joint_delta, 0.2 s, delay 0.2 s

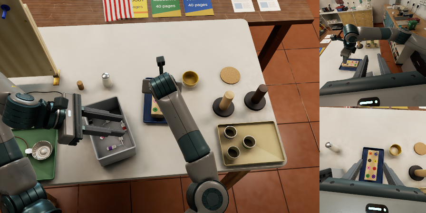R joints 99 -13 -73 63 -103 81 31, 662 294 126, 33 37 -87, 71 -70 -3, 78. L joints -31 113 94 139 109 -69 -126, 407 194 327, 69 -46 -55, -53 -85 5, 36. Torso joints 461. Camera 251 -117 1108, 32 32 -89, 75 -66 4

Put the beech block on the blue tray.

R523498514486516517492500 L500500500499500500500500
